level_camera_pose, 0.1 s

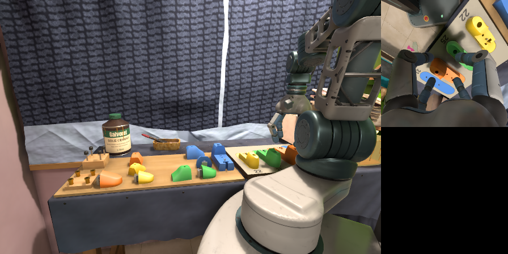R 359 198 607, 0 100 1, -10 -1 99, 73, tips 0 -46 158, 46 0 158, 0 46 158, -46 0 158. Base. Camera 324, 0 25 97, 100 -1 0
R590550402500600501490499599073t500500500i500500500m500500500r500500500 B500500500

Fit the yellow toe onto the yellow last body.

R577549399500600501498499600074
